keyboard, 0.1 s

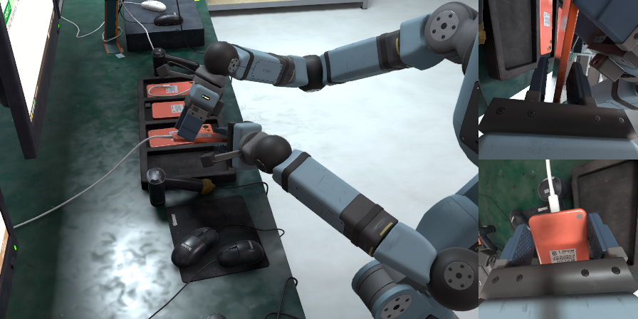R -109 713 1014, -45 77 -45, -16 42 89, 75. L -24 727 1000, -56 34 75, 3 -90 43, 28. Camera 858, 1 62 79, 100 -1 0

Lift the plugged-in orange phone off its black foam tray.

R> x10
